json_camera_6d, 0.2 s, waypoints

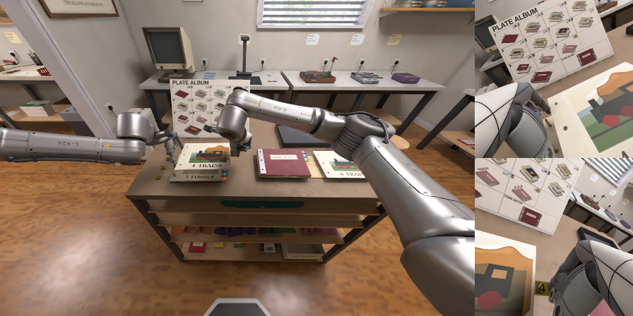R 4 -14 662, -5 74 67, 42 -60 69, 0, tips 22 48 87, 18 52 135, 7 47 80, -11 44 72. L -241 -14 663, 22 72 66, 5 67 -74, 63, tips 10 4 134, 13 -103 136, 6 -47 76, -11 -44 68. Base. Head 0 42. Camera 516, 0 -74 -67
{"right": {"position": [0.004, -0.014, 0.662], "rotation": [-0.908, -0.312, 0.280, 0.417, -0.596, 0.687], "gripper": 0.000, "thumb": [0.022, 0.048, 0.087], "index": [0.018, 0.052, 0.135], "middle": [0.007, 0.047, 0.080], "ring": [-0.011, 0.044, 0.072]}, "left": {"position": [-0.241, -0.014, 0.663], "rotation": [0.975, -0.194, -0.112, 0.048, 0.669, -0.742], "gripper": 0.063, "thumb": [0.010, 0.004, 0.134], "index": [0.013, -0.103, 0.136], "middle": [0.006, -0.047, 0.076], "ring": [-0.011, -0.044, 0.068]}, "base": [0.000, 0.000, 0.000], "head": [0.001, 0.732]}

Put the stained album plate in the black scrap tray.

{"right": {"position": [0.008, -0.014, 0.659], "rotation": [-0.910, -0.310, 0.274, 0.411, -0.595, 0.691], "gripper": 0.000, "thumb": [0.022, 0.048, 0.087], "index": [0.020, 0.041, 0.130], "middle": [0.007, 0.047, 0.081], "ring": [-0.011, 0.043, 0.072]}, "left": {"position": [-0.227, -0.015, 0.661], "rotation": [0.974, -0.186, -0.128, 0.031, 0.673, -0.739], "gripper": 0.048, "thumb": [0.010, 0.000, 0.135], "index": [0.017, -0.101, 0.136], "middle": [0.006, -0.047, 0.076], "ring": [-0.011, -0.044, 0.066]}, "base": [0.000, 0.001, 0.000], "head": [0.003, 0.733]}
